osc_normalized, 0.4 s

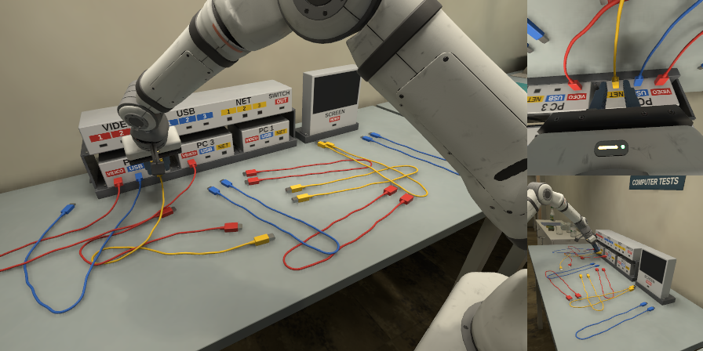R 778 179 70, 52 -14 -84, 26 97 0, 29. Camera 141 381 412, 65 -55 -53, -67 -74 -5

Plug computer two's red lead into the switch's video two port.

[-0.161, 0.042, 0.139, -0.003, 0.036, 0.366, 0.35]
